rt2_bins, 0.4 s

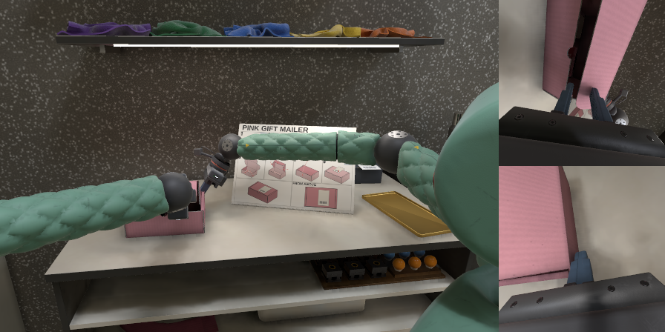R 970 45 49, 11 57 -82, 96 -28 -6, 0. L 811 137 123, 83 -27 -48, 46 -15 88, 32. Base. Camera -30 325 505, 86 -41 -32, -43 -90 0

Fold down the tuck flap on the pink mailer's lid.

0 127 128 129 128 128 128 255 107 136 177 147 181 130 163 128 128 128
